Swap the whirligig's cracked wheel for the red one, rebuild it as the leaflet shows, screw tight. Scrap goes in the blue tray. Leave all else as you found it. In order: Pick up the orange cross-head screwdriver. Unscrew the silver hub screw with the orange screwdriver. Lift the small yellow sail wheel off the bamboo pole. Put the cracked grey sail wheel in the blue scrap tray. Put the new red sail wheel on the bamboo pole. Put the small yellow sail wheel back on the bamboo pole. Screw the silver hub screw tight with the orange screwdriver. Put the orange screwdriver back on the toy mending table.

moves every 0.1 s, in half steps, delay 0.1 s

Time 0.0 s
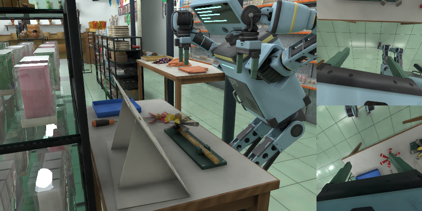C516 R529541594500600501514501401110e536501669 L583541504500600500486500599110e657499488

hold
R500496500 L500496500
R500484500e491508496 L500486500e498496492
R503470501e484508493 L501472502e497488486
R500460500e489494493 L500460500e498478488
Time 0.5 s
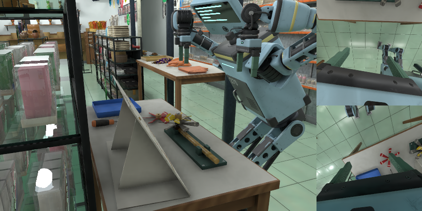C516 R529538594500600501514501401110e534502668 L583538504500600500486500599110e656498487

R500450500501500502500e497484490 L500450500501500502500e497472490
R500448500e500478491 L502450499e499468494
R502456499e500474496 L502456499e499466494
R500460500e501472497 L500460500e499464494
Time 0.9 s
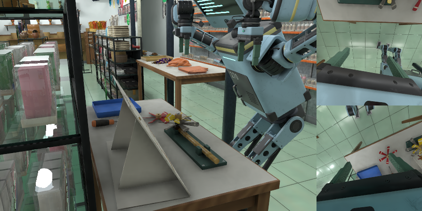C516 R530527594499600501514501401110e534497666 L583527504499600500486500599110e656491485

R500460500498500501500e503470498 L500460500498500501500e499462494
R500456500e503468498 L500458500e500460496
R503456501e505466497 L501458502e500460496
R502460499e507466496 L500458500e499460494
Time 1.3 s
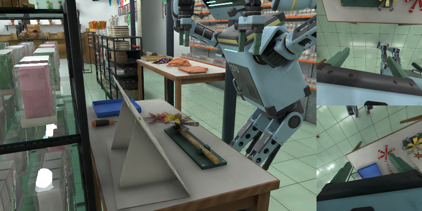C516 R530517594499600500514500401110e535490665 L583517504499600499486500599110e656482484

R500460500e507466496 L500460500e499460494
R498460501e510466497 L500462500e500460496
R498466501e510470497 L500464500e499462494
R499474498e510474497 L500470500e498462492
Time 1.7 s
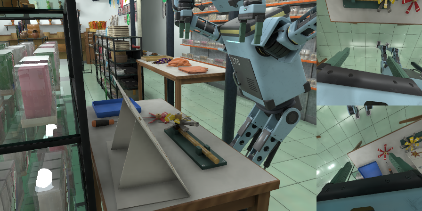C516 R530508594499600500514500401110e536483665 L583509504499600499486500599110e655473483

R497484499501500497500e508480498 L497482499502498499500e497468490
R496500500e501498497 L496498500501500497500e493486492
L497504499
L500500500500500500500
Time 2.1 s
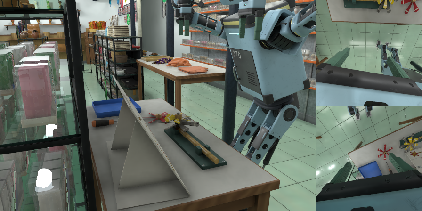C516 R529508594501600501514501401110e537481664 L582507504501600500486500599110e654469481

hold
hold
hold
B502502501
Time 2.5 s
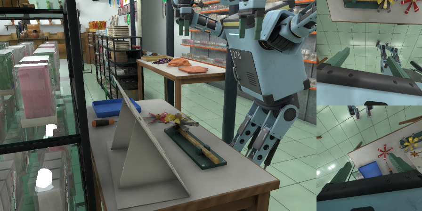C516 R529507594500600501514501401110e537481664 L583507504500600500486500599110e654469481

B505506503
B508511505
B510516507
B513520509
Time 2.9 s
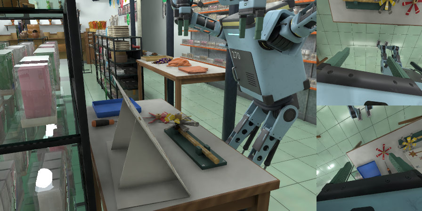C516 R527507588500600500516500401110e534481658 L582507498500600500484500599110e654469477

B516523510
R499500498 B519526512
B521530514
B522532515
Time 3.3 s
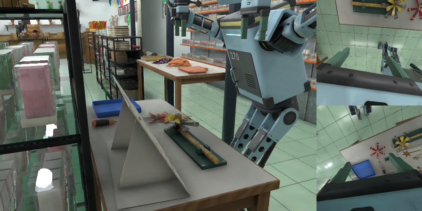C516 R522507571500600500519500402110e526481642 L580506484500600500481500598110e653469465

B524534515
B525536516
B525537517
B525537517
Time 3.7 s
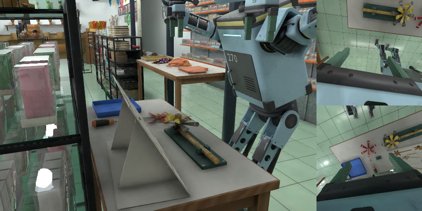C516 R516507548500600501524501403110e517481619 L578507464500600500476500597110e652469449

B526537516
B525536516
B524535516
B523533515
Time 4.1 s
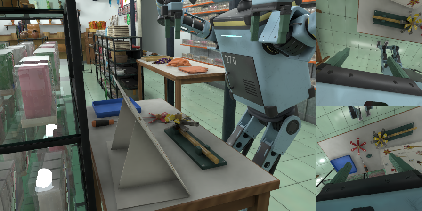C516 R511507524500600501529501404110e508481595 L578507443500600500471500596110e652469432

B522531514
B520528513
B517525512
B515521510
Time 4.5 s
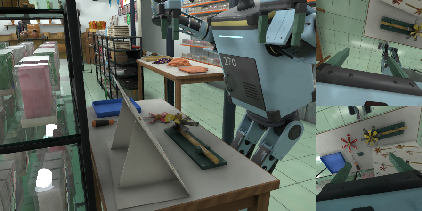C516 R508507505500600501533501406110e503481576 L578507427500600500467500594110e653469419

B512518508
B509513506
B506509504
hold
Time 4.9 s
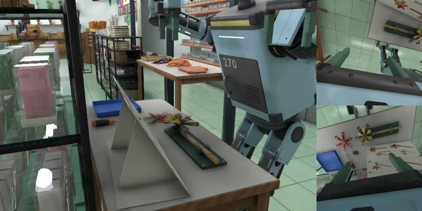C516 R507507495500600501535501406110e500481566 L578507419500600500465500594110e653469413

hold
hold
hold
hold
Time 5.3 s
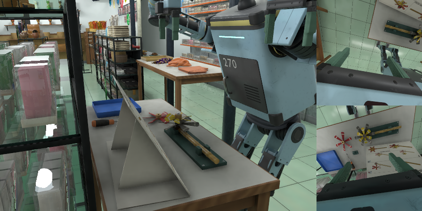C516 R507507496500600501535500406110e500481567 L578506419500600500465500594110e653469413

hold
hold
L500502500501498502500
L499506498504496502500
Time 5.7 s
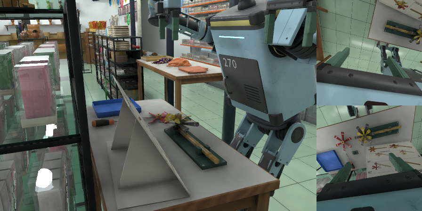C516 R507507496500600501535501406110e500481566 L578507419500600500465500594110e653470412

L500512496506494503500e502524487
L498516492509494504500e502534483
L494522494510492506500e501540481
L491526496513490506500e499548478
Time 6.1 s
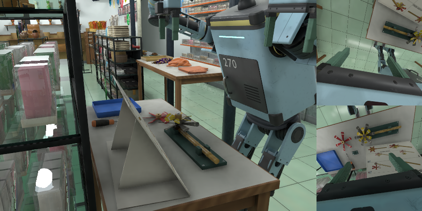C516 R507507496500600501535501406110e500481566 L578510418496600507460493591110e654476409

L487530498515490505500e494556473
L482534501515490505500e489562472
L475536505517490506500e481566471
L469538511519492505500e472568472
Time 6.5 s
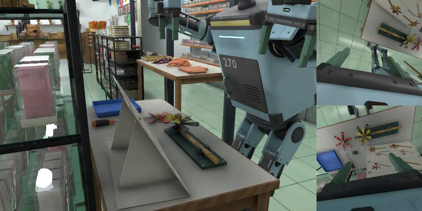C516 R507507496500600501535501406110e500481566 L574518418491598518453479586110e651490403

L462540517518494503500e458570471
L452540525517496502500e445572469
L446534535516498500500e437566474
L444532543513500499500e425558478
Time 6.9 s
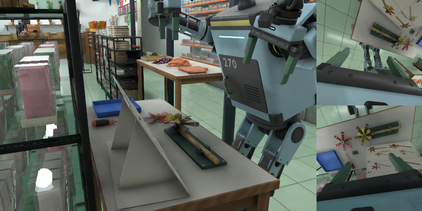C516 R507507496500600501535501406110e500481566 L564526423488594531451467581110e640505397

L439528551510504497500e420552481
L437522559507506496500e407538486
L435516564502508496500e399528493
L438510570500508496500e401516499
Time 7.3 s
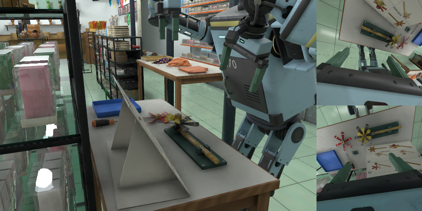C516 R507507496500600501535501406110e500481566 L550532435493593537453464581110e619515394

L443506574495510496500e397504506
L449504573491510496500e400492511
L456502571488510495500e404484518
L459498569485508497500e409474522
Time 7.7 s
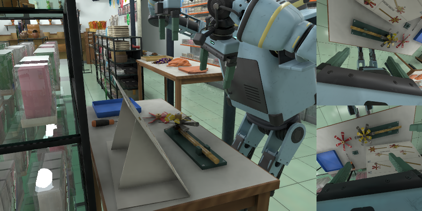C516 R507507496500600501535501406110e500481566 L539533451499595532458471586110e597513396

L466498565483508498500e415466528
L472500560481508499500e423464530
L476496551480506502500e435462531
L482500545482504501500e443464530
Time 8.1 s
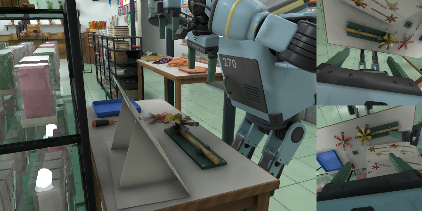C516 R507507496500600501535501406110e500481566 L532533464502598517462484591110e579506403

L485498538482504501500e451462531
L487498533483504503500e460466527
L490498527486502503500e468470525
L492500518488500502500e475476521
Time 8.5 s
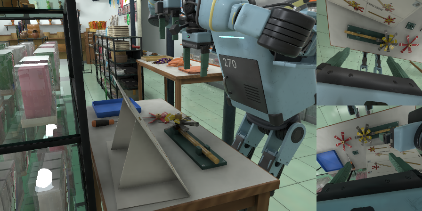C516 R507507496500600501535501406110e500481566 L529532472501600505465496593110e570498409

L495500512491500500500e482482517
L498500508496502500500e490488510
L498500504498502501500
hold
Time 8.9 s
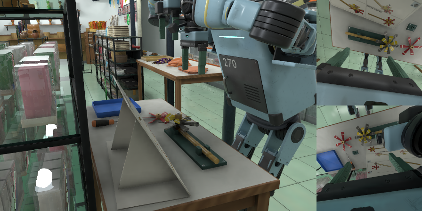C516 R507507496500600501535501406110e500481566 L528533474501600500465500594110e567495412

L500498500
hold
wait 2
R488514507500520500460e497488518 L500498500500518500460e506486499
R475528517500544500460e497474539 L500496500500538500460e507478500
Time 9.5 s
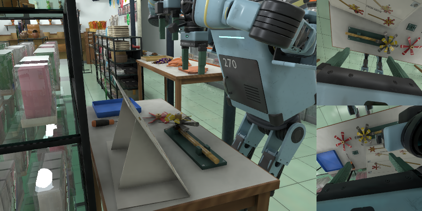C516 R507507496500600501533501406109e500480568 L528533474500600500467500595110e568494412

R462538526500564500460e498464552 L500492500499556498460
R452548532499578498460e493478552 L500490500499570498460
R443558537499592498466e485504550 L500490500500578500467e498498504
R439562539500600500500e483516547 L500488500499584498500e503486501
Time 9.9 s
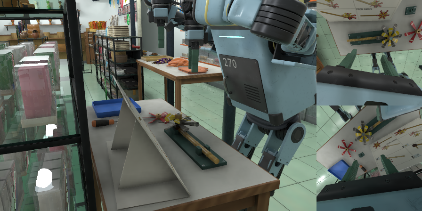C516 R498517502500600501480501402051e498476579 L528531474500600500513500599057e568493412

R439564539498602501500e484520544 L500488500499586498500e501488502
R439564539498604501500e485522543 L500488500499586498500e499492503
R438564540497604499500e485526538 L500488500497586499500e502484503
R438562540497604499500e487532537 L500488500498588501500e503488501
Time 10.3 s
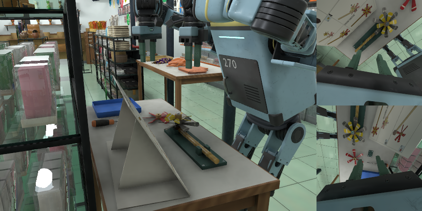C516 R484531511500600500416500445039e495481588 L528528474500600500571500570046e568490412

R438564540498604501500 L500490500500588500500
R438564537497602502500 L500488500499586498500e503490501
R438562537496600500500 L500488500499586498500e504482502
R441558538496596500500 L500488500499586498500e501492502
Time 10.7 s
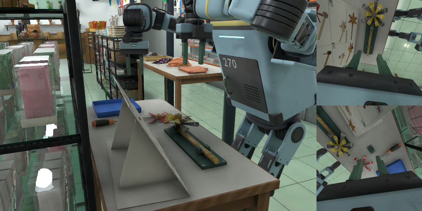C516 R470546520499600498402499521039e493488595 L528525474500600500599500511046e569488413

R450554533497584502500 L500490500499586498500e503490501
R459540526498568504500 L500486500499586498500e502486503
R468534521498554501500 L502488499499586498500e501492502
R470530517498544501500 L500488500499586498500e503490501
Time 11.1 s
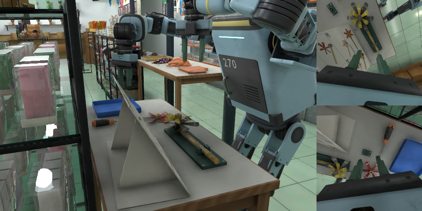C516 R460556527496600497431499572039e492492599 L528523474500600500585500448046e569486413

R470538520498538501500 L500492500499576498500e499494503
R465544523498534501500 L500490500500566500500e500500500
R459564528500528500500 L500494500500552500500e503494501
R452574530498520501500 L499496498500536500500e506482503
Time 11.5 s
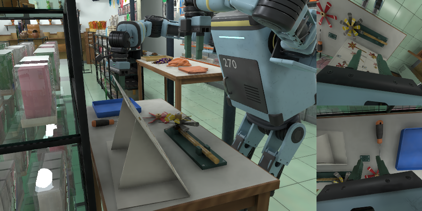C516 R453566532495600498454500589039e491497599 L528521474500600500545500410046e569484413

R453580531498510501500 L500498500500518500500
R457576529
R466560522500500500500
R477542516
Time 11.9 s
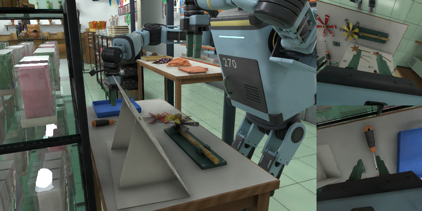C516 R443583538495600498461500592039e490507598 L528520474500600500533500406046e570483413

R488520507
hold
R500500500
R500500500
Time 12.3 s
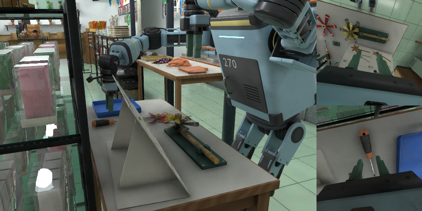C516 R441587540495600498461500592039e490509598 L528520474500600500534500406046e570483413

R502504499
R508522498
R513544499
R509556500500502500500
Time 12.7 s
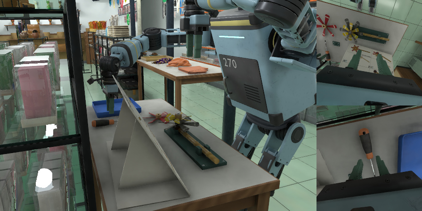C516 R442592540495600498461500592039e490511598 L528520474500600500534500406046e570483413

R502558499
R499550498
R497536499
R498518501
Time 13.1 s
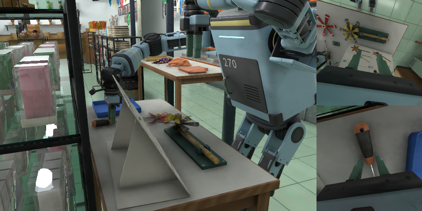C516 R442602539495600498462500592039e490518595 L528520474500600500534500406046e570483413

R500506500
hold
hold
R500500500500500500461
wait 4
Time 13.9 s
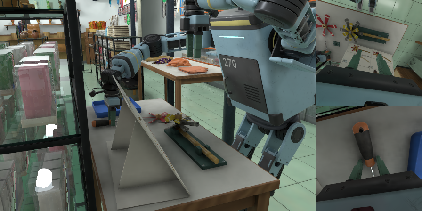C516 R442603539495600498462500592039e491518595 L528520474500600500534500406046e570483413

hold
hold
hold
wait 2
R500476500
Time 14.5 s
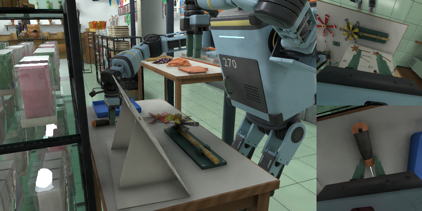C516 R442603539495600498462500592026e491518595 L528520474500600500534500406046e570483413

R502450499
R505428497497496499500
R516422496495492499500e498452529 L500500500
R531428489486484496500e501456543
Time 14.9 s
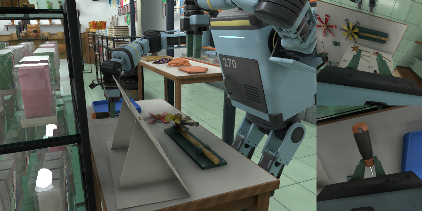C516 R444589539495600495459502591026e490510600 L528520474500600500534500406046e570483413

R550440483477476492500
R565442477468468493500
R574438472462462494500
R581438468457458497500
